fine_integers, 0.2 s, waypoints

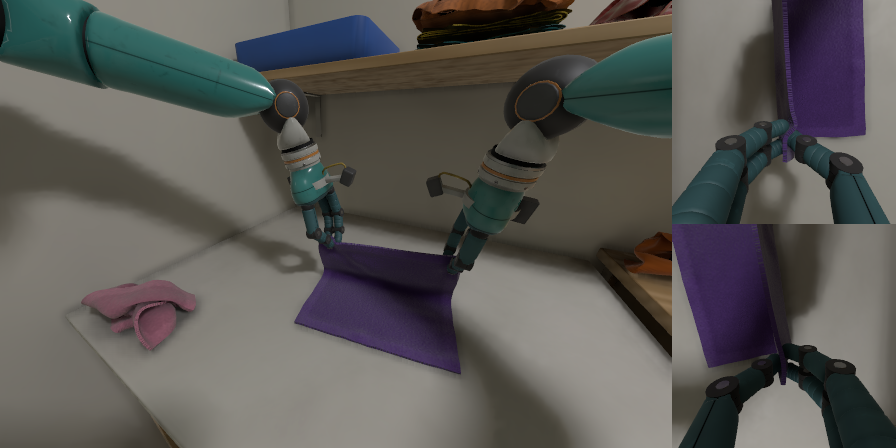R 553 -1 868, 19 17 -97, 98 -2 19, 0, tips 0 -9 146, 12 5 147, -12 5 148. L 534 217 871, 18 -23 -96, -98 0 -18, 0, tips 0 9 146, 12 -3 147, -12 -3 148. Base. Head 26 24. Camera 191 40 1074, 82 40 -41, 43 -90 0
55283,-52,86795,21994,21892,3967,0,0,-858,14643,1151,537,14732,-1151,515,14795,53436,21697,87091,21459,-22020,4549,0,0,891,14626,1152,-303,14732,-1151,-329,14789,0,0,0,4498,4209

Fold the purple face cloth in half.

54731,-130,86714,21274,21697,4732,0,0,471,14107,1151,-486,14285,-1151,-567,14317,52126,21592,87007,21880,-22271,5373,0,0,-357,14062,1152,640,14292,-1152,696,14335,0,-2,0,4495,4208
